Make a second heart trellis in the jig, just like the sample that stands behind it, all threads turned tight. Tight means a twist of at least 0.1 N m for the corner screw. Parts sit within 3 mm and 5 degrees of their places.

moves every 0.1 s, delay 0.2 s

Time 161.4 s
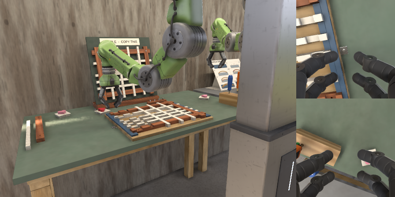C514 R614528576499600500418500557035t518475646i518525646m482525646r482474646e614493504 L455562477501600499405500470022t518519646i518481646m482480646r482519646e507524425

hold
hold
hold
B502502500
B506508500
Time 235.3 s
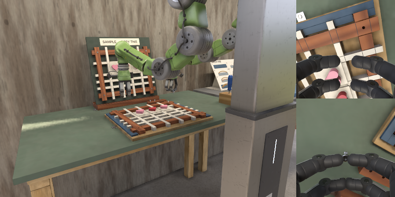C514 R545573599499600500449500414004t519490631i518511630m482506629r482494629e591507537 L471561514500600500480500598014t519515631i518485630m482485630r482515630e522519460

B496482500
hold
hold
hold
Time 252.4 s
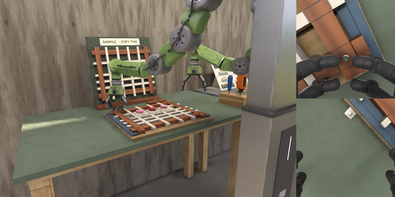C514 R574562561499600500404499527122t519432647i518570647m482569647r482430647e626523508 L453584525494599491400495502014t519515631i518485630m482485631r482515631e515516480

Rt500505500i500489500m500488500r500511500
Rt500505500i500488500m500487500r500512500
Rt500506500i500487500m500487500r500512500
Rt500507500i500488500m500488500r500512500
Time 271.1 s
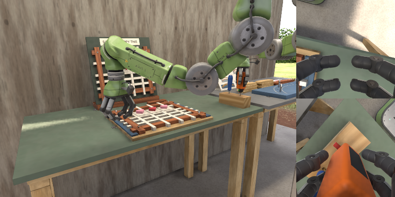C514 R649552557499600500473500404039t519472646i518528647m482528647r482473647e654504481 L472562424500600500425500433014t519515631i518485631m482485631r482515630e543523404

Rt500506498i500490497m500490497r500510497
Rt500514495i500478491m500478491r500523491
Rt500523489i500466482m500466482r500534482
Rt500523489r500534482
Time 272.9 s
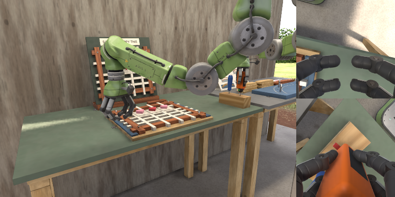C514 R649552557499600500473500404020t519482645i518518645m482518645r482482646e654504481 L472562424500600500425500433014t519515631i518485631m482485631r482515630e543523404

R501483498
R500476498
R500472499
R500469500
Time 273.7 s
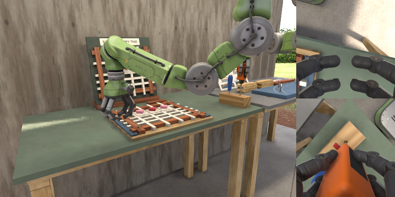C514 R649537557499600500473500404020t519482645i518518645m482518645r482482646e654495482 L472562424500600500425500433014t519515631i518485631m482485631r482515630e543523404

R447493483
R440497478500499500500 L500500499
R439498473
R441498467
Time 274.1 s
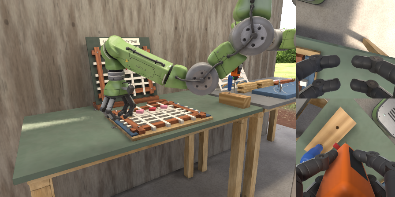C514 R634532553500600500473500404019t519482645i518518645m482518645r482482646e649493480 L472562424500600500425500433014t519515631i518485631m482485631r482515630e543523404

R444499462
R447499459
R449499457
R450499454i501469484m501470484r501532483
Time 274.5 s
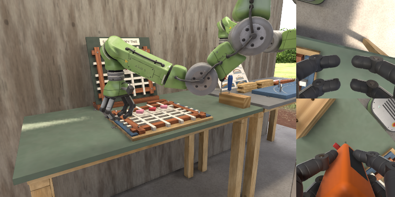C514 R609532540500600501474501403019t519482645i518518645m482518645r482482646e642495474 L472562424500600500425500433014t519515631i518485631m482485631r482515630e543523404

R451499453499499500500
R453500453
R455502454
R461508460e486506490
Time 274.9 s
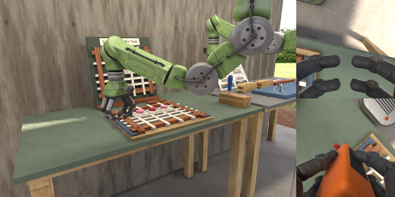C514 R585532520501600501475501403019t519482645i518518645m482518645r482482646e634497466 L472562424500600500425500433014t519515631i518485631m482485631r482515630e543523404

R468514467e489507492
R480519479e494509495
R491519489e498510497
R498512496e500508499 Le499497500
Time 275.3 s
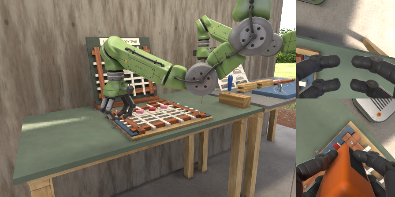C514 R569536504501600501475501403019t519482645i518518645m482518645r482482646e629500463 L472562424500600500425500433014t519515631i518485631m482485631r482515630e543523404

R501504499e500503500
Ri501469484m501470484r501532483
Ri501469484m501470484r501532483
Ri501469484m501470484r501532483
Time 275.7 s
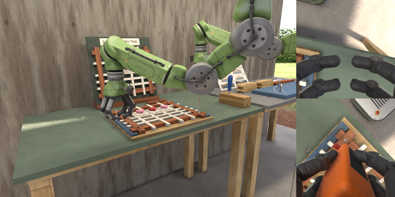C514 R568541503500600500475500403019t519482645i518518645m482518645r482482646e630502462 L472562424500600500425500434014t519515631i518485631m482485631r482515630e543522404

Ri501469484m501470484r501532483
R502499500i501469484m501470484r501532483
Ri501469484m501470484r501532483
Ri501469484m501470484r501532483
R502499500i501469484m501470484r501532483
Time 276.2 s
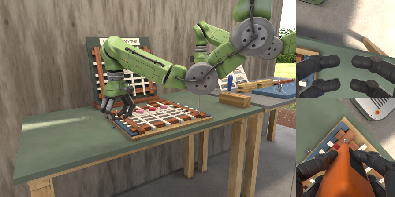C514 R568541503500600500475500403020t519482645i518518645m482518645r482482646e630502462 L472562424500600500425500433014t519515631i518485631m482485631r482515630e543522404

Ri501469484m501470484r501532483
Ri501469484m501470485r501532483
R501500499i501469484m501470485r501532483
R501504499i501469484m501470485r501532483
R501506499i501469484m501470484r501532483
R502505499i501469484m501470484r501532483
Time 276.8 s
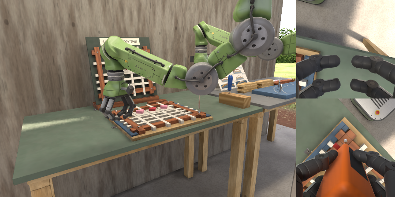C514 R568542503500600500475500403019t519482645i518518645m482518645r482482646e630502462 L472562424500600500425500433014t519515631i518485631m482485631r482515630e543522404

R502503499i501469484m501470485r501532483
R502503500i501469484m502470485r501532483
R501503500i502469484m502470485r502532483
R501504500i502469484m502470485r502532483
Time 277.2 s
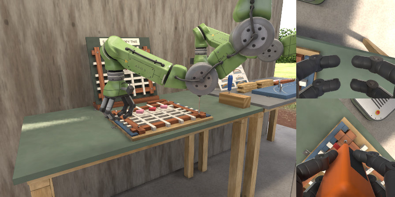C514 R568545503500600500475500403019t519482645i518518645m482518645r482482645e630504462 L472562424500600500425500433014t519515631i518485631m482485631r482515630e543522404

R502506499i502469484m502470485r502532483
R502508499i502469484m502469484r502532483
R502509499i502469484m502469484r502533483
Ri502468484m502468484r502533482
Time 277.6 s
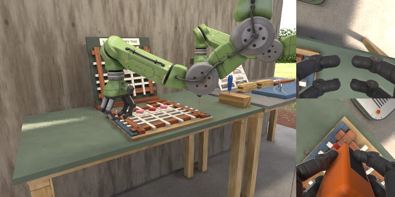C514 R568545503499600501475500403019t519483645i518518645m482518645r482482645e630504462 L472562424500600500425500433014t519515631i518485631m482485631r482515630e543522404

Rt499521490i502468484m502468484r502534482
Ri502468484m502468484r502534482
Ri502468484m502468484r502534482
Ri502468484m502468484r502534482
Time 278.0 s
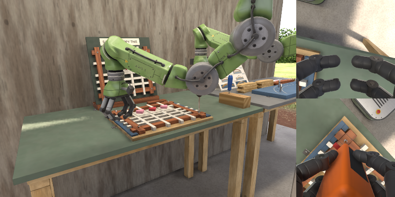C514 R568545503500600501475500403019t519483645i518518645m482518645r482482645e630505462 L472562424500600500425500433014t519515631i518485631m482485631r482515630e543522404

R503509499i502468484m502468484r502534482
Ri502468484m502468484r502534482
Ri500467483m500467483
hold
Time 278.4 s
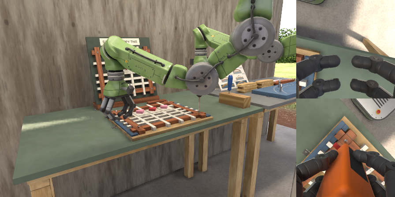C514 R568545503500600501475500403019t519483645i518518645m482518645r482482645e630505462 L472562424500600500425500433014t519515631i518485631m482485631r482515630e543522404

hold
hold
hold
R503508499
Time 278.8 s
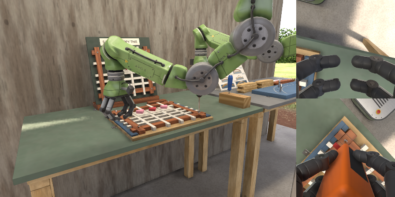C514 R568545503500600501475500403019t519483645i518518645m482518645r482482645e630505462 L472562424500600500425500433014t519515631i518485631m482485631r482515630e543522404

hold
hold
hold
hold
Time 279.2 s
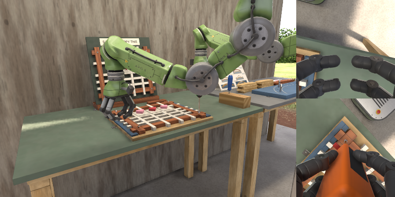C514 R568546503500600500475500403019t519483645i518518645m482518645r482482645e630505462 L472562424500600500425500433014t519515631i518485631m482485631r482515630e543522404

hold
hold
R502507499
hold
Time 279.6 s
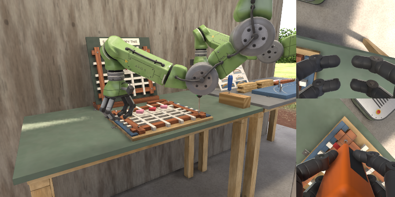C514 R568546503500600500475500403019t519483645i518518645m482518645r482482645e630505462 L472562424500600500425500433014t519515631i518485631m482485631r482515630e543522404

R503507499
hold
R503507500
hold
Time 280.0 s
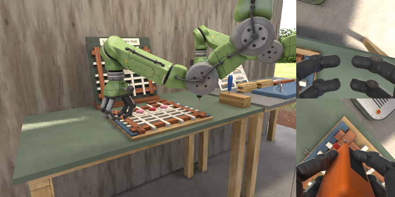C514 R568546503500600500475500403019t519483645i518518645m482518645r482482645e630505462 L472562424500600500425500433014t519515631i518485631m482485631r482515630e543522404

hold
R502507499
hold
hold
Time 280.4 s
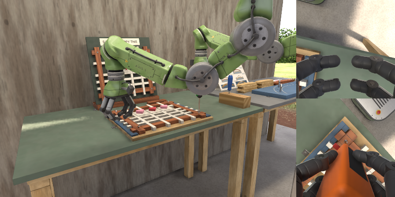C514 R568546503500600500476500403019t519482645i518518645m482518645r482482645e630505462 L472562424500600500425500433014t519515631i518485631m482485631r482515630e543522404

hold
hold
R502504499
R502501499
R502499499500498500500t500523489m500467482
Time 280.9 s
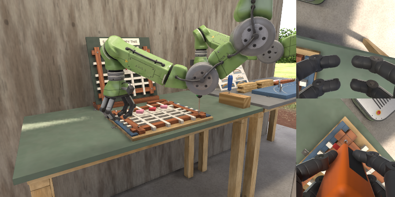C514 R568546503500600500477500403019t519482645i518518645m482518645r482482645e630505462 L472562424500600500425500433014t519515631i518485631m482485631r482515630e543522404

R502498499500494500500
R502498499500493500500
R502497499500493500500
R502495499
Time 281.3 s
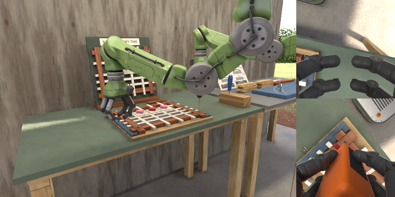C514 R568546503500600500484500401019t520482645i518518645m482517645r482482645e630504462 L472562424500600500425500433014t519515631i518485631m482485631r482515630e543522404

R502494500
R501493500
R501493500
hold
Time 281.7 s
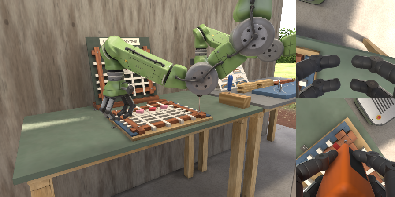C514 R568545503500600500488500401019t520482645i518518645m482518645r482482645e630504462 L472562424500600500425500433014t519515631i518485631m482485631r482515630e543522404

hold
hold
hold
R502495499
R501492498
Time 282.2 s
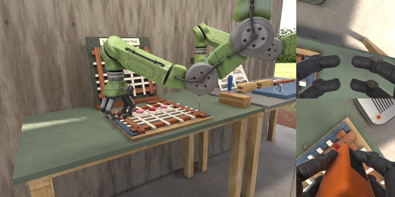C514 R568544503500600500487500401019t520482645i518518645m482518645r482482645e630503462 L472562424500600500425500433014t519515631i518485631m482485631r482515630e543522404

R500489492
R497488483
R494490470500502500500
R492493458500503500500
